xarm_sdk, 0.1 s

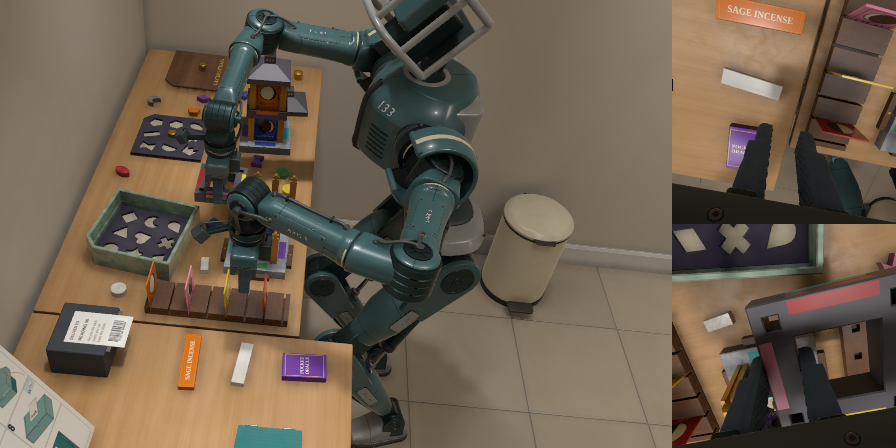R 463 33 147, 1 1 -100, -17 -99 -1, 25. L 423 348 197, 0 -1 -100, -18 -98 1, 21. Base. Camera 509 1291 1223, -19 -72 -67, -98 15 12
right.set_servo_cartesian([462.6, 33.1, 147.1, -179.5, -0.4, -9.6])
right.set_gripper_position(195)
left.set_servo_cartesian([423.3, 348.1, 197.4, 179.7, -0.2, -10.2])
left.set_gripper_position(160)
base.move(0.0, 0.0, 0.0)

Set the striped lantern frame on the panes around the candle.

right.set_servo_cartesian([424.8, 75.2, 157.2, -179.7, -0.2, -9.8])
right.set_gripper_position(0)
left.set_servo_cartesian([423.2, 348.2, 197.5, 179.7, -0.2, -10.2])
base.move(-0.1, -0.1, 0.0)
